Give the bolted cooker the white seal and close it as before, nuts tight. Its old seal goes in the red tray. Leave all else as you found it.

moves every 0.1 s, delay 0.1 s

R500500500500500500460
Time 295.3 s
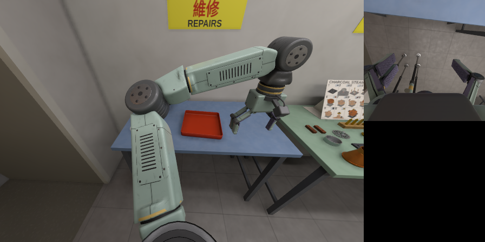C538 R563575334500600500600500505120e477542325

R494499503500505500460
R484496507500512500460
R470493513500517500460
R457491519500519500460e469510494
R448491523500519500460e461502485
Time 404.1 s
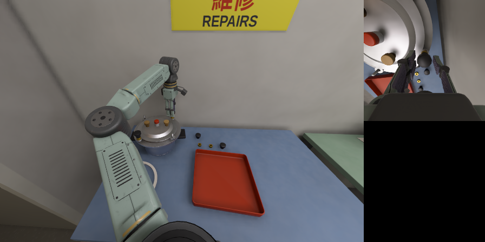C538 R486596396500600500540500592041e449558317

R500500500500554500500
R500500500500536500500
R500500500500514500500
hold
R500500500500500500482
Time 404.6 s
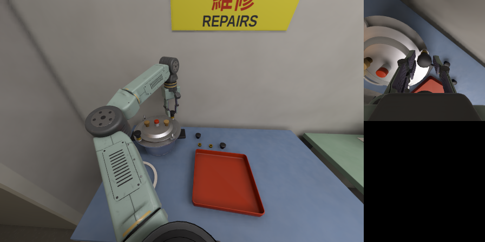C538 R486596396500600500586500550041e449558317

hold
hold
hold
hold
hold
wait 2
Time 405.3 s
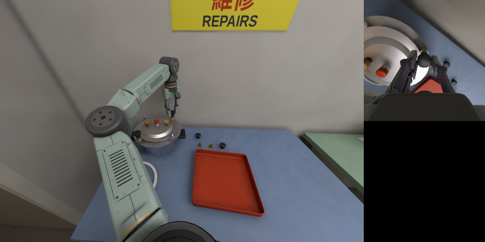C538 R486596396500600500586500551033e449558317

hold
hold
R500500500500496500500
R500500500500477501500
R500500500500456501500
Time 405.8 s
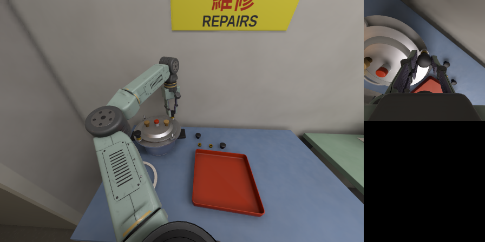C538 R486596396500600500585500552032e449558317

R500500500500445500500
R500500500500442500500
R500500500500442501500
R500500500500441500500e502489498
R500500500500442500500
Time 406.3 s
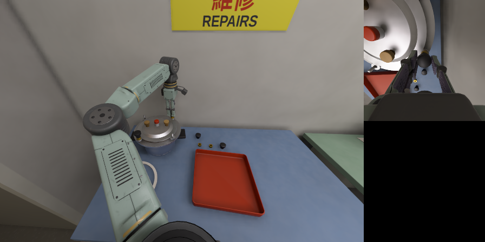C538 R486596396500600500520500598032e449555317

R500500500500442500500
R500500500500442500500
R500500500500442500500
R500500500500442500500
R500500500500441500500
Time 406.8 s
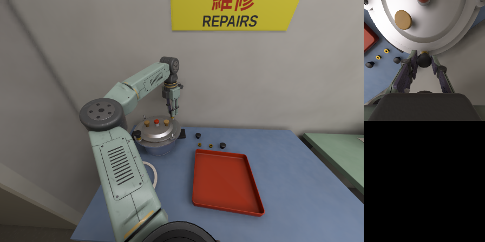C538 R486596396500600500420500559032e450550315

R500500500500440500500
R500500501500441500500
R500500501500442500500
R500500501500442500500e501497499
R500500501500440500500e500501501
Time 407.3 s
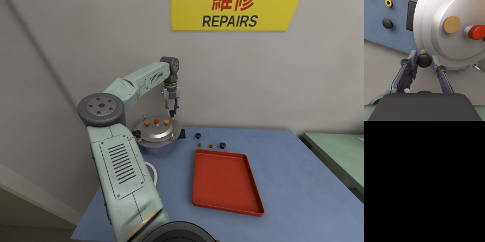C538 R486596396500600500408500461032e451546314

R500500501500442500500
R500500501500441500500e500501500
R500500501500442500500e500503501
R500500501500441500500
R500500501500441500500
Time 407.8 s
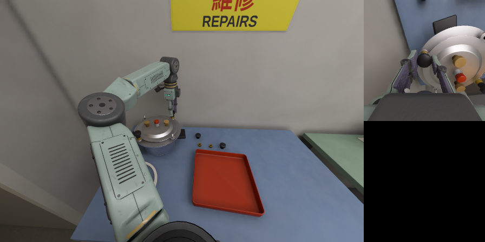C538 R486596396500600500488500401032e451546314

R500500500500442500500
R500500500500445500500
R500500500500464500500
hold
hold
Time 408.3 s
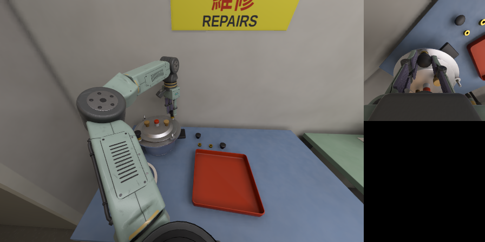C538 R486595396500600500572500431032e452542313

R500500500500500500500
hold
R500500500500500500510
R500500500500500500509
hold
hold
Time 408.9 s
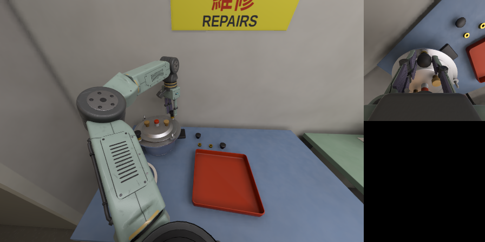C538 R486595396500600500574500433040e453542313

R500500500500504500500
R500500500500523500500
R500500500500543500500
R499500500500553500500
R499500500500556500500
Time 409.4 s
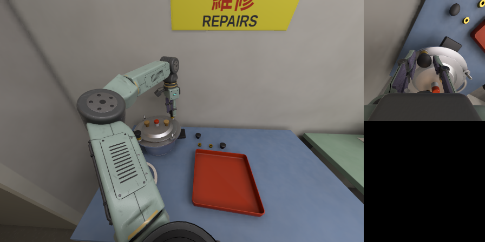C538 R486595396500600500541500409041e452543313

R500500500500556500500
R500500500500557500500
R500500500500557500500
R500500500500557500500
R500500500500557500500
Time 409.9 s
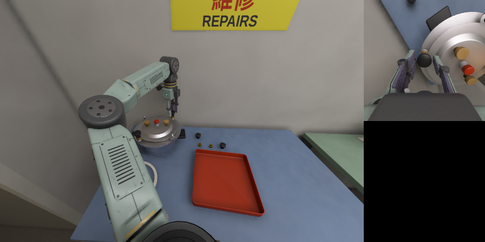C538 R486595396500600500454500411041e450548315

R500500500500556500500
R500500500500557500500
R500500500500556500500
R500501500500557500500
R501500500500557500500
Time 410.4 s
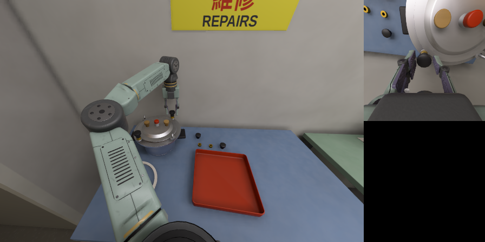C538 R486595396500600500400500502041e449552316

R500500500500557500500
R500500500500557500500
R500500501500557500500
R500500500500556500500
R500500500500556500500
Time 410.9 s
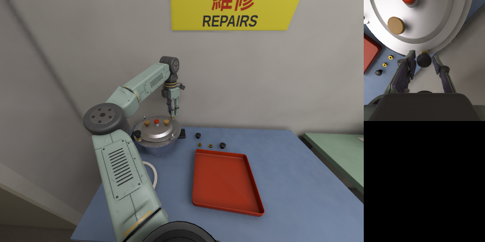C538 R486595396500600500441500581041e449555317

R500500500500556500500
R500500500500556500500
R501500500500557500500
R500500500500556500500e500500500
R500500500500557500500e500497499
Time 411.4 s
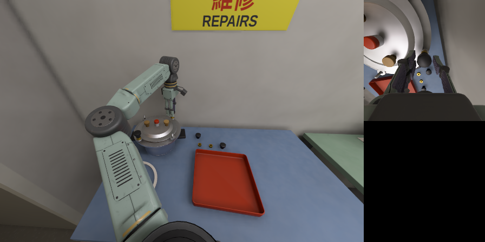C538 R486595396500600500536500593041e449557317

R499500500500558500500
R500500500500553500500
R500501500500534500500
hold
R500500500500502500500
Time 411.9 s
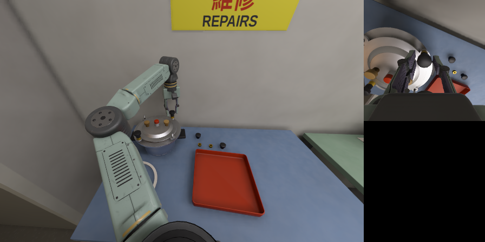C538 R486595396500600500596500529041e449558317

R500500500500500500482
hold
hold
R500500500
hold
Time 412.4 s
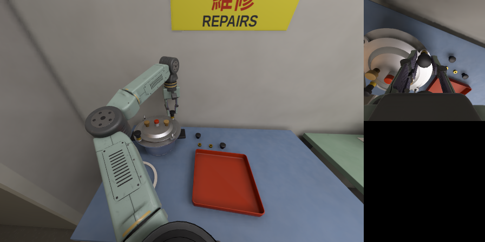C538 R486595396500600500596500528033e449558317

hold
hold
hold
R500500500500496500500
R500500500500478500500
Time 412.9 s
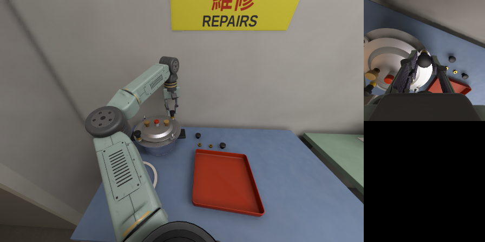C538 R486595396500600500596500529032e449558317

R500500500500457500500
R500500500499446500500
R500500500499444500500
R500500500500444500500
R500500500500443500500
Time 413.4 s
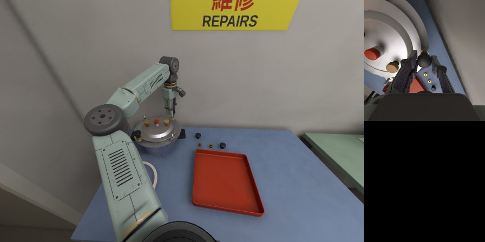C538 R486595396500600500547500588032e449556317

R500500500500443500500
R500500500500444500500
R500500500500443500500
R500500500500443500500
R500500500500444500500
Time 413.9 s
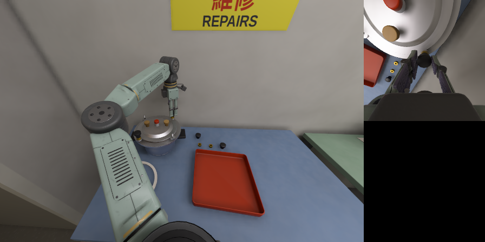C538 R486595396500600500450500587032e449553316

R500500500500443500500
R500500500500443500500
R500500501500443500500
R500500501500443500500
R500500501500443500500e504488497
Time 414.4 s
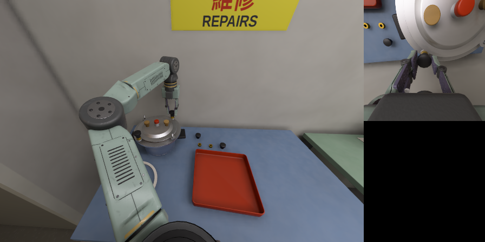C538 R486595396500600500400500504032e450549315

R500500501500444500500
R500500501500443500500
R500500501500444500500e500501500
R500500501500444500500
R500500501500443500500e500500500
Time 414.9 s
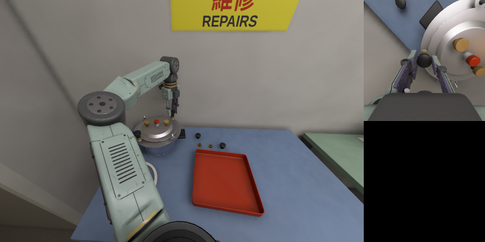C538 R486595396500600500443500418032e451545314

R500499501500447500500e499504501
R500498500500466500500
R500496500
hold
hold
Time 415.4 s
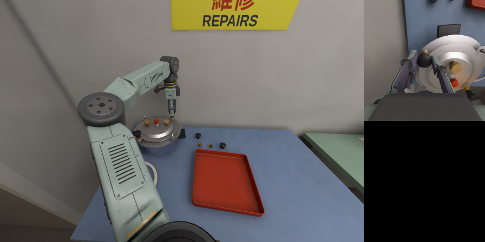C538 R486595396500600500500500400032e451546314

R500498500500488500500
R500499500500478500500
R500498500500482500500
R500497500
R500498500
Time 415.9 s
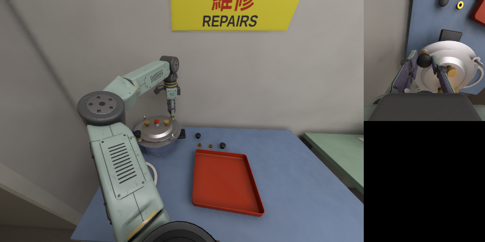C538 R486595396500600500521500402032e451545314

hold
hold
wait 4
R500500499
hold
hold
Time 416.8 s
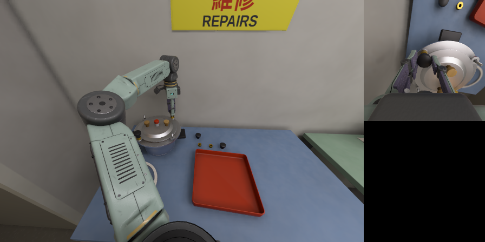C538 R486594396500600500521500402032e452545314

hold
R501491500
R504481499500503500500
R515477497500512500500
R529482495500521501500
R546489493500526501500
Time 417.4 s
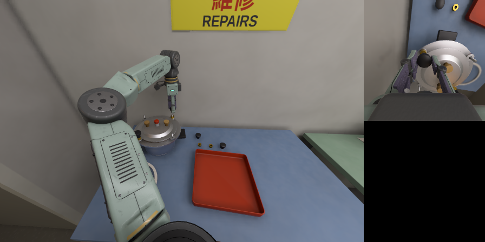C538 R489588396501600500514500401032e454543314

R559494490500527500500
R564498489500526500500
R567500488500527499500
R566501488500526499500
R567500488500527499500
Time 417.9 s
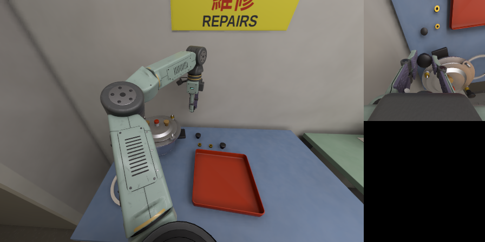C538 R517585391499600500467500405032e465541320

R563500489500527500500
R558503490500527500500
R549514492500526499500
R539527493500526499500
R528545495500527499500
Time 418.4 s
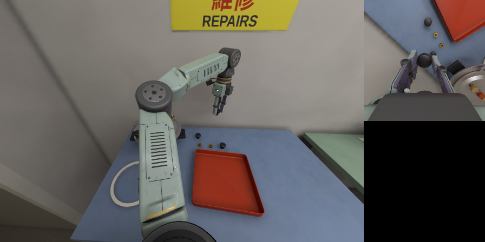C538 R549587385500600500427499432032e482544327

R521558496500527500500
R512565498500527500500
R506565499500526499500
R501560500500521499500
R500549500501514499500
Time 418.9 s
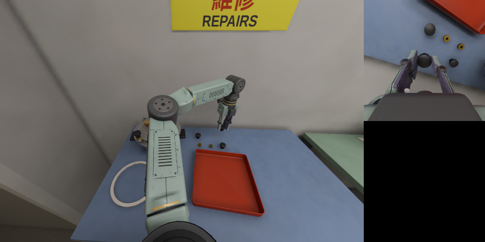C538 R558616384500600499404499473032e484558332

R500534500501507500500
R500521500
R500511500500500500500
R500507499
R500503500
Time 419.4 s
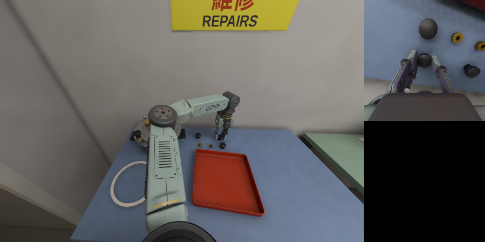C538 R558633384500600500401500486032e483567334

hold
hold
R500501500500500500511
hold
hold
hold
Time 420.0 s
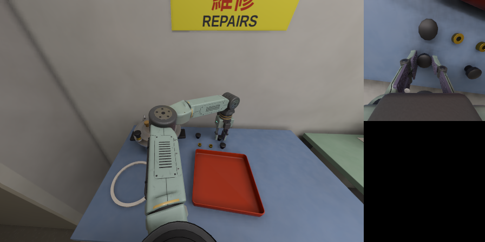C538 R558634384500600500401500486036e483567334

hold
hold
R500495500e499501500
R500485500
R499472500500502500490
R500459500500506500500
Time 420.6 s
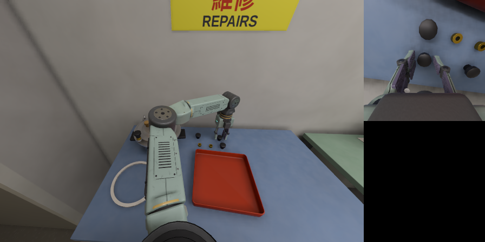C538 R558631383500600500401500486043e483567334

R499449500500510500500
R497441501500512500500
R492439502500513500500
R485440503500513500500
R477450504500513501500
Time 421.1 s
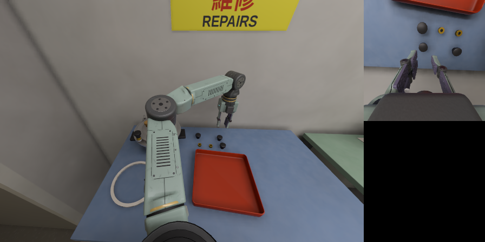C538 R557605384500600500400500503033e484555331

R470463505499514501500
R461479507499514500500
R452491509500513500500
R443498510500513500500
R439501511500513500500
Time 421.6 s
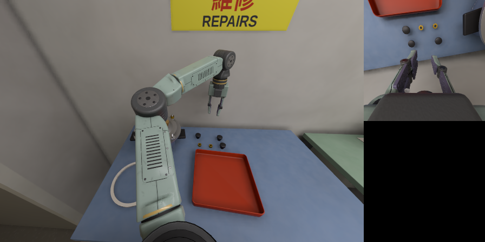C538 R540588387500600500404500527033e475548327

R437501511500513500500
R436500511500513501500
R436500511500513501500
R438501512500513500500
R444504510500514500500
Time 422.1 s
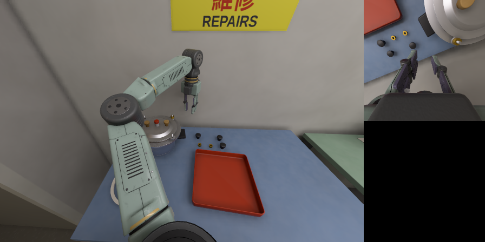C538 R508588392500600500413500549033e458550321

R453507508500514501500
R468509505500512501500
R483511503500508501500
R492510502500505500500
R498508501
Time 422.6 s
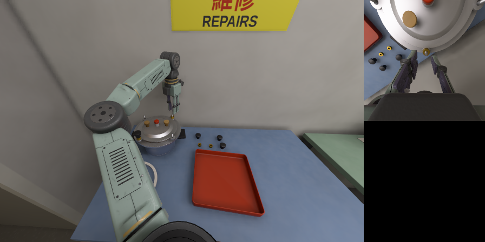C538 R487591396500600500425500566033e450554317

R500504500
R501502500
hold
hold
R500509500
R499518500
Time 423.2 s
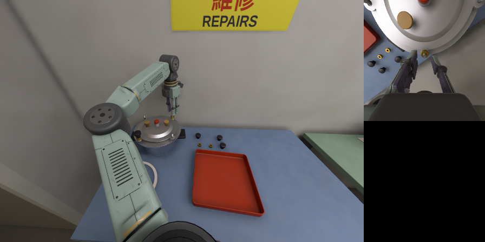C538 R486594396500600500426500567033e449555317

R499520501
R500516500
R500510500
R500507500
R500503500
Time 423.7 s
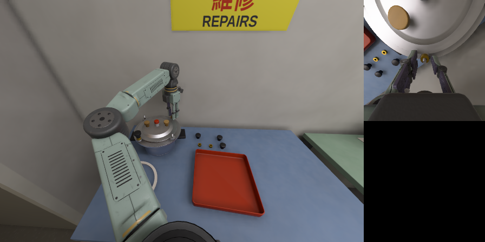C538 R486602396500600500426500567033e447559317

hold
hold
R500500500500500500480
hold
hold
hold
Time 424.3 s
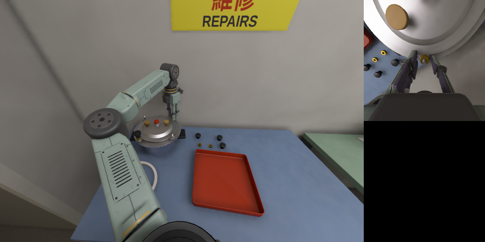C538 R486602396500600500426500567030e447559317

hold
hold
hold
hold
hold
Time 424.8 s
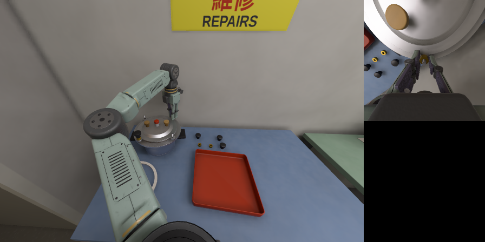C538 R486602396500600500426500567020e447559317

hold
R500493500
R500486500
R500478500
R501475500500502500500
R506475499500512501500
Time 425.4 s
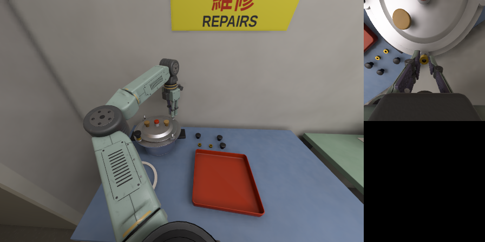C538 R486596396500600500426500567020e448557317

R514480497500523501500
R528487495500531500500
R540492492500534500500
R554496490500536500500
R560498489499535500500
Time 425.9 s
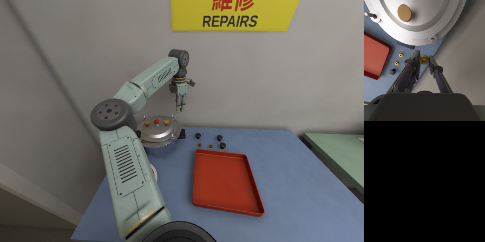C538 R499588394500600500465499594020e454553319

R563500488499536500500
R560501488500535500500
R554504489500536499500
R547509491500536499500
R537523493500535499500
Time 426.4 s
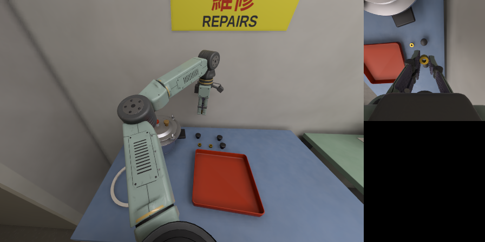C538 R529589388499600500529500596020e467553326

R530537495500535500500e510512507
R521551496500536500500
R513557497500536499500
R507563498499536499500
R503560500500533500500
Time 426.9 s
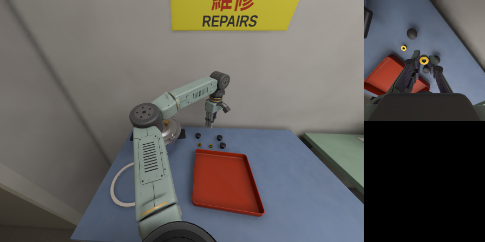C538 R542612386500600500580500560020e472563330

R501553500500525500500
R500541500500515500500
R499527500500507499500
R500517500
R500510500
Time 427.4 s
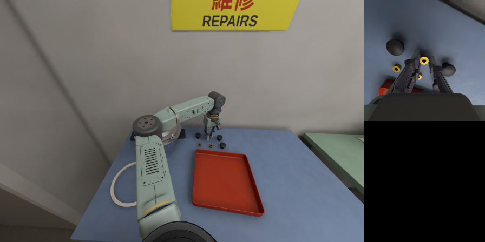C538 R542634386500600500595500531020e470575332

R500506500
R500502500
hold
hold
R500502500500500501510
hold
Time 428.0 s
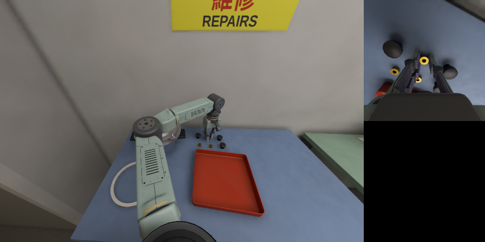C538 R542636386500600500595500531020e470577332

hold
hold
hold
hold
R500495500
R500485500
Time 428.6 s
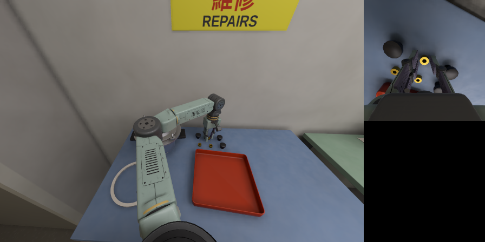C538 R542636386499600500595501531029e470577332

R500470500500501499516
R500456500500502500500
R500445500500504500500
R499438500500506500500
R496436499500506500500
